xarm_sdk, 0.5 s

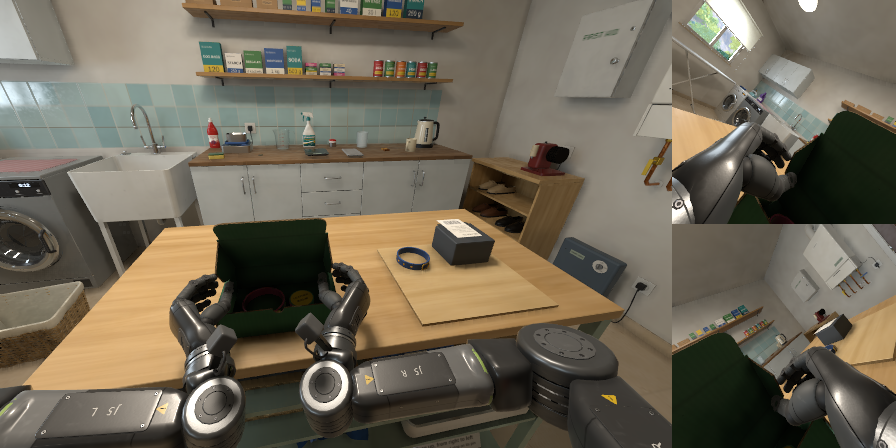R 601 -26 107, 92 39 -6, 39 -88 28, 14, tips 16 33 124, 21 65 126, 5 60 124, -12 60 121, -27 61 109. L 577 184 109, 98 -18 -6, -19 -94 -28, 15, tips 16 -32 125, 21 -64 125, 5 -60 125, -12 -60 121, -27 -61 109. Base. Head -4 16. Camera 184 -5 430, 89 -7 -45, -7 -100 1
right.set_servo_cartesian([601.0, -25.6, 106.7, 102.4, -73.1, 100.8])
right.set_gripper_position(126)
right.move_thumb(16.4, 33.0, 124.2)
right.move_index(20.8, 64.8, 125.9)
right.move_middle(4.5, 59.6, 124.5)
right.move_ring(-12.1, 60.5, 121.3)
right.move_little(-27.4, 61.3, 108.6)
left.set_servo_cartesian([576.6, 184.4, 108.6, -101.2, -73.3, -89.7])
left.set_gripper_position(134)
left.move_thumb(15.7, -32.1, 124.8)
left.move_index(21.1, -64.3, 125.3)
left.move_middle(4.6, -60.2, 125.0)
left.move_ring(-12.0, -60.1, 121.4)
left.move_little(-27.3, -61.5, 108.8)
base.move(0.0, 0.0, 0.0)
head.move(-3.9, 16.0)

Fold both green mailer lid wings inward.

right.set_servo_cartesian([563.4, -37.6, 111.4, 107.8, -68.1, 96.9])
right.set_gripper_position(119)
right.move_thumb(15.3, 32.4, 124.1)
right.move_index(21.3, 60.5, 124.7)
right.move_middle(4.5, 61.0, 125.2)
right.move_ring(-12.1, 61.5, 121.6)
right.move_little(-27.4, 64.0, 108.6)
left.set_servo_cartesian([542.3, 193.6, 111.1, -127.9, -69.1, -67.0])
left.set_gripper_position(120)
left.move_thumb(14.9, -32.6, 124.8)
left.move_index(21.1, -61.3, 125.3)
left.move_middle(3.6, -61.2, 125.0)
left.move_ring(-13.0, -61.8, 121.5)
left.move_little(-27.3, -64.1, 108.8)
